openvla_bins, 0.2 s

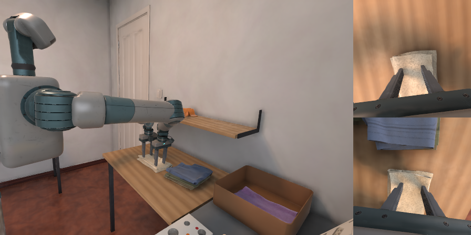R -115 309 1173, -11 96 27, -77 9 -64, 53. L -221 281 1297, -9 97 24, 77 -9 63, 53. Base. Camera 564, 4 -98 -19

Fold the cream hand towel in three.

128 127 128 128 128 128 109 128 128 128 128 128 128 105 128 128 128
